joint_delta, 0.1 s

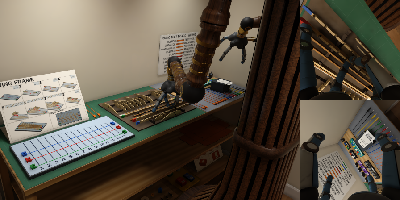R joints 105 81 -119 135 21 -71 -42, 485 -592 1092, 49 -41 -77, 12 90 -41, 195, tips 0 -110 179, 109 0 179, 0 109 179, -109 0 179. L joints 7 7 -42 92 5 -97 35, 510 -17 803, 0 0 -100, -100 0 0, 0, tips 0 10 178, 138 0 164, 0 -9 178, -138 0 164. Torso joints 536. Base. Camera -478 1077 1483, 67 -62 -40, -66 -75 5

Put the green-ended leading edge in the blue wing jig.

Rt500500500i500500500m500500500r500500500 L499501500497501502500500t500470477i493500505m500541464r507500505 B500500500
